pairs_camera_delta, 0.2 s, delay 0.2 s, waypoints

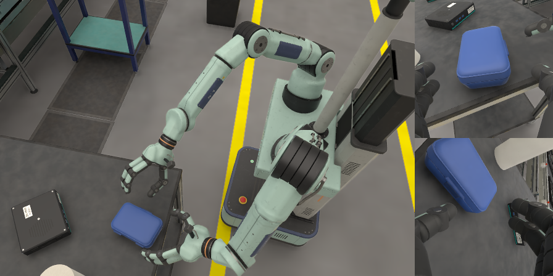R -234 177 1029, -51 85 8, -66 -33 -67, 80, tips 0 -52 177, 15 50 178, -15 50 178. L -148 314 978, -83 -5 56, 45 -66 60, 142, tips 0 82 177, 15 -82 178, -15 -82 178. Camera 1074, 5 -55 -83

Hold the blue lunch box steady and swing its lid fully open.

R: position x=-11 y=+26 z=+12 rotation rx=-0.2 ry=+0.3 rz=+0.3 grip=-1 thumb thumb_x=+0 thumb_y=+1 thumb_z=+0 index index_x=+0 index_y=+0 index_z=+0 middle middle_x=+0 middle_y=+0 middle_z=+0 | L: position x=-41 y=-1 z=+34 rotation rx=+0.0 ry=+0.0 rz=-0.1 grip=-10 thumb thumb_x=+0 thumb_y=-4 thumb_z=+0 index index_x=+0 index_y=+7 index_z=+0 middle middle_x=+0 middle_y=+7 middle_z=+0
